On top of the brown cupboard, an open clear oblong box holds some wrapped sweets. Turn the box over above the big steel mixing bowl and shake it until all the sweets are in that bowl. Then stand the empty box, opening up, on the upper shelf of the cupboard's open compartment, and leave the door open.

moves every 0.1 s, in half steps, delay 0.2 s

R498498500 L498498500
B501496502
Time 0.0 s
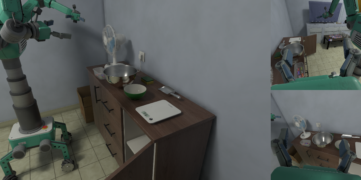C526 R412527476553507584576540449116e356459479 L378527636528507404407476471116e284492692

B504485506
L498496496 B507471512
B511457517
R508506479 B514446521
B516439524
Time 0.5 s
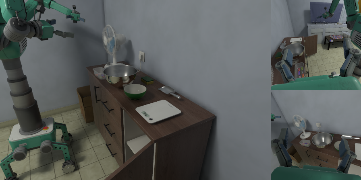C526 R417526476551508585577539450116e360460476 L380528635530506405408476469116e285492688

B516438525
B516442524
B514450520
B511461516
B507474511
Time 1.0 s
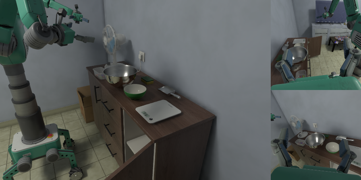C526 R445528458544507590581541457116e385460457 L394527613538508408411476461116e293491663

B503488506
hold
hold
hold
hold
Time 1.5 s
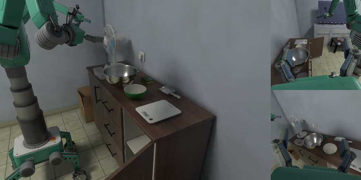C526 R452527456541507591582540460116e394459453 L396527610541507409412476459116e294492654

hold
hold
hold
hold
hold
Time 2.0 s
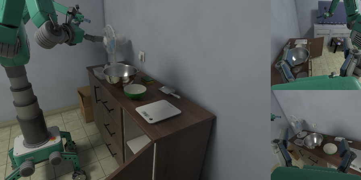C526 R452527456542507591582540459116e395460452 L397527610541507409412476459116e296492653

hold
R496498500 L496500500 B500500500
R498504500e502510500 L498504500e506508501
R498514498e502518502 L498514498e506518501
R498524498e502530502 L498524498e504528500
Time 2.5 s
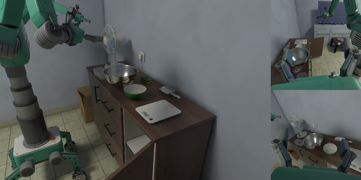C526 R452527456541507591582540459116e395460451 L397527610541507409412476459116e295492653

R498534500e502538502 L498532500e504538500
R498542500e504544502 L498540500e504544500
R498548500e508548499 L498548500e506548501
R498550498e508548499 L498550498e508548503
R498548498e508548499 L498548498e506548501
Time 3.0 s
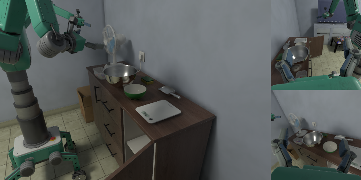C526 R452536456542507591582540459116e396467451 L397536610541507409412476459116e296499653

R498544498e504546500 L496542498e504546500
R496540500e502544502 L496540500e504544500
R496538500e500542502 L498538500e504542498
R498540500e502544502 L498540500e506544499
R498540498e502544502 L498538498e504544498
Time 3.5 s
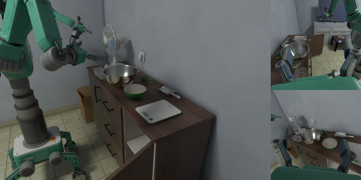C526 R452549456541507591582540459116e397479451 L397549610541507409412476459116e296511654

R498540498e504544502 L498540498e504544500
R498538498e502544502 L498538498e504544500
R498538500e500544502 L498538500e504544500
R498540500e502546502 L498540500e504546500
R498540500e502544502 L496540500e504544500
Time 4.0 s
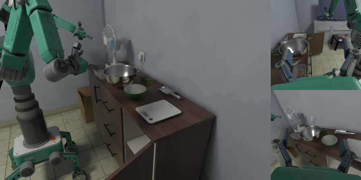C526 R452560456542507591582540459116e397490451 L397560610541507409412476459116e296522654

R498542498e504544500 L496542500e504544500
R498538498e502544502 L498538498e504542498
R498540500e502544502 L498538498e504544498
R498540500e500544502 L498540498e504544500
R498540500e500544502 L498540500e504544500
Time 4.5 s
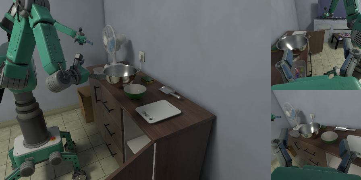C526 R452571456542507591582540459116e397501451 L397571610541507409412476459116e296533654

R498540498e502544502 L498540500e504546500
R498540500e502544502 L498540500e504544500
R498540500e502544502 L498540500e504544500
R498540500e502544502 L498540500e504544498
R498540498e502546502 L498540500e504544500
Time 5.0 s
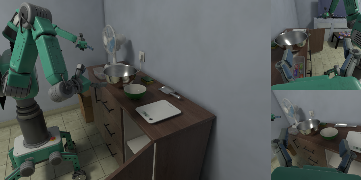C526 R452582456542507591582540459116e396512451 L397582610541507409412476459116e296544654

R498536498e498544504 L498536498e504542498
R498528500e493540507 L498528498e502540498
R496518500e495528506 L498518498e502528498
Re500514502 L498508500e502514500
R498500498 L498500500
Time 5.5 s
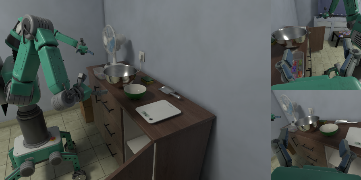C526 R452592456542507591582540459116e396523451 L397591610540507409412476459116e296555653

hold
hold
hold
L498500500
L504508502506500501500
R498498500 L513518507516498502500
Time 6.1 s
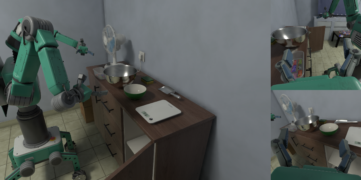C526 R452592456542507591582540459116e395524451 L397592610541507409412476459116e296557653

L527534515528496505500
L538548524540494506500
L551564534551492508500
L556572538557492508500
L552568536553492508500
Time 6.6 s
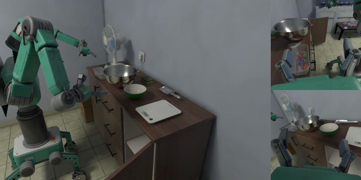C526 R452592456542507591582540459116e395524452 L402599613542524413413482453116e301553650

L545560529546492507500
L532544518532494505500
L519526506518496502500
L508512503508498501500
hold
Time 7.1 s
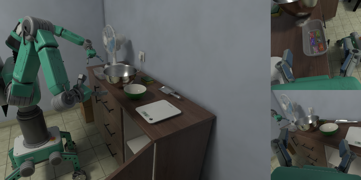C526 R452592456542507591582540459116e395524452 L414615621544559432417498444116e315548640

hold
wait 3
L496496500
hold
hold
hold
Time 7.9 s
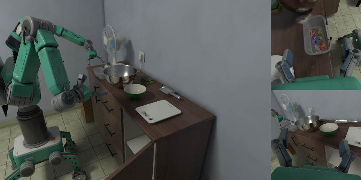C526 R452592456542507591582540459116e395524451 L416617621544561435417500444116e317547639

L503504492
L508514485
L517530474
L524542466502500500500
L526548463
L524546464
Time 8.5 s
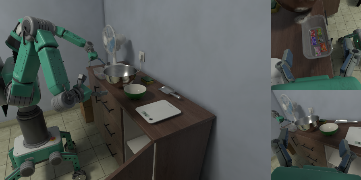C526 R452592456542507591582540459116e395524451 L418622618544561435417500444116e319548638

L519538470
L517528476
L510518483
L505512490
L500504496
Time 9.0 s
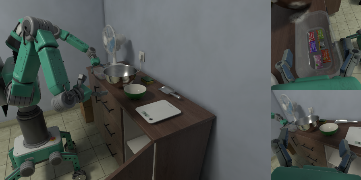C526 R452592456542507591582540459116e395524451 L424632610544562435417500444116e327553637

hold
hold
L498496500500500500478
hold
hold
hold
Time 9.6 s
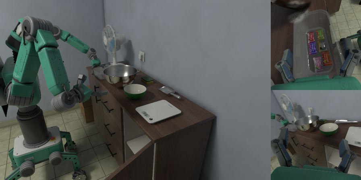C526 R452592456542507591582540459116e395524451 L425633609544562435417500444116e329554637

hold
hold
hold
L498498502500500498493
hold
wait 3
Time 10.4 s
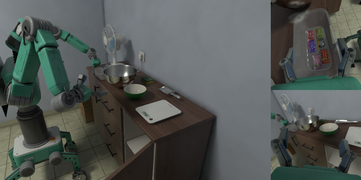C526 R452592456542507591582540459116e395524451 L425633609544562435418500443099e328554637

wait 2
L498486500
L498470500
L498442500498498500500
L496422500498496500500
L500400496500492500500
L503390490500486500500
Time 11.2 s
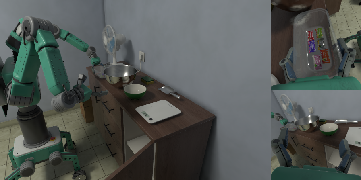C526 R452592456541507591582540459116e395524451 L425628609545562435418500443100e327552636

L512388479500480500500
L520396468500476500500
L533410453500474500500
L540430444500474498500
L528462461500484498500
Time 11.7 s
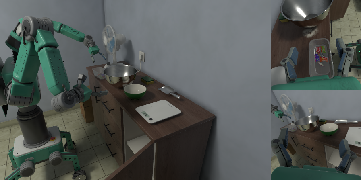C526 R452592456542507591582540459116e395524451 L427602605553562442426500432094e320537625

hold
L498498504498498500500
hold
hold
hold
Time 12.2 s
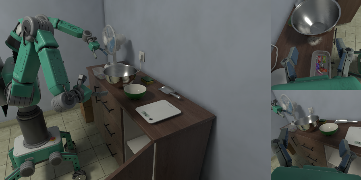C526 R452592456541507591582540459116e395524452 L433593597560562449435500424094e320532615

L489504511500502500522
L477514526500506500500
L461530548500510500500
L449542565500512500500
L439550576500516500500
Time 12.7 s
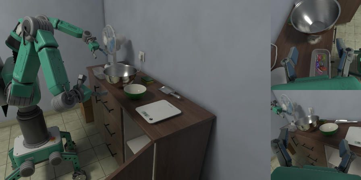C526 R452592456542507591582540459116e395524452 L431595599559562448434500425099e319532617

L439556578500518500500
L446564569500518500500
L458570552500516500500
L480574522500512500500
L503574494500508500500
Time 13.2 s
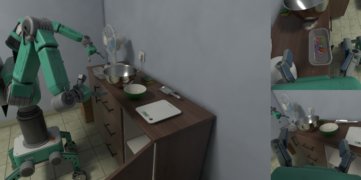C526 R452592456541507591582540459116e395524452 L418608617552561441425500434116e314540633

L519570470
L529562459
L526550461
L524538468
L514524479
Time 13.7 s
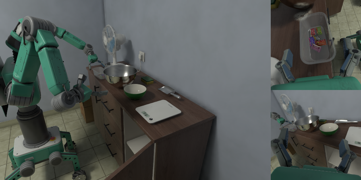C526 R452592456542507591582540459116e395524451 L419627616548561437420500439116e321550639

L507512489
L500502496
hold
L498498500
L498498500500500500478
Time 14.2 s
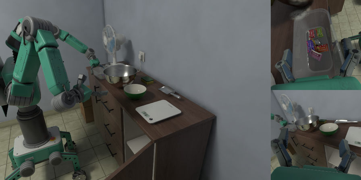C526 R452592456542507591582540459116e395524451 L423634611548561437421500439116e326553638

hold
hold
hold
hold
hold
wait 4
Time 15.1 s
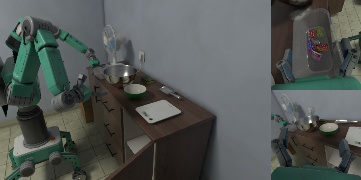C526 R452592456542507591582540459116e395524451 L423634610548562437421500439106e326554638

hold
L498498502500500500492
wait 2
L498486500
L498470500
L498442498500498500500
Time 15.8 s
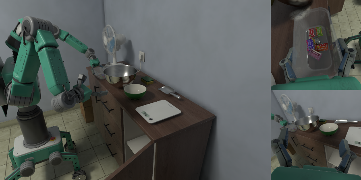C526 R452592456542507591582540459116e395524451 L423634611548562437421500439099e326553638

L500418498500496498500
L503398492500492498500
L507390487500488500500
L515388473500482500500
L526394463500478500500
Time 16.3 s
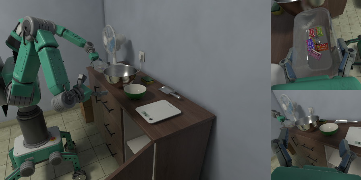C526 R452592456542507591582540459116e395524451 L424616610551562440423500436099e322545633

L538410448498476500500
L547428437498476498500
L556452426500476498500
L563468418500476498500
L568486413500476500500
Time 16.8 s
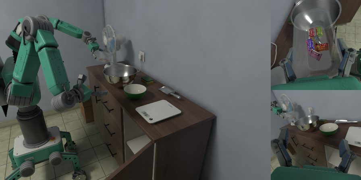C526 R452592456542507591582540459116e395524451 L433594597561562451437500422099e319532616

L568498413500478500500
L561506420500480498500
L550508431498484498500
L535504452498488498500
L521502470500494498500
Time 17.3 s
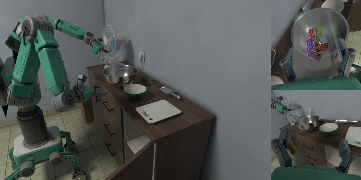C526 R452592456542507591582540459116e395524452 L450593575570562464454500411099e331530594

L507500487
L500498498
hold
hold
hold
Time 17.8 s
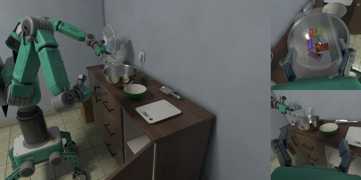C526 R452592456542507591582540459116e395524452 L454594570571562466457500410099e335531587

L496496500500498500500
L500496502502500496500
L503494508507506493500
L508494517514514485500
L513492526522520478500
L519490532531526469500
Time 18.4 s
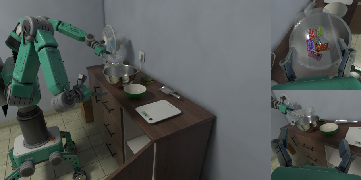C526 R452592456542507591582540459116e395524452 L455593571572560467455505411099e335532588

L524488535538532464500
L528488537543534460500
L529488533545534459500
L527488529547532457500
L528490523547528457500
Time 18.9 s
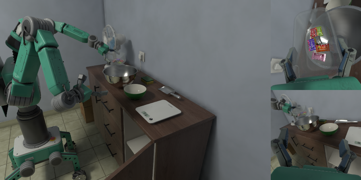C526 R452592456541507591582540459116e395524452 L462592579579549464442545433099e337538605

L526488519547526457500
L525486513549524457500
L523484511549524457500
L519484506549522457500
L516482504551518455500
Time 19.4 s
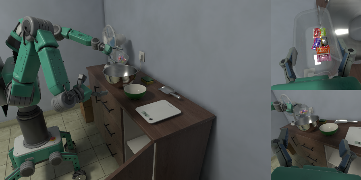C526 R452592456542507591582540459116e395524452 L469590583585535461453583470099e341552622

L512480499551516455500
L509478493551514455500
L505478488551512455500
L500474486553510455500
L496470481553508455500
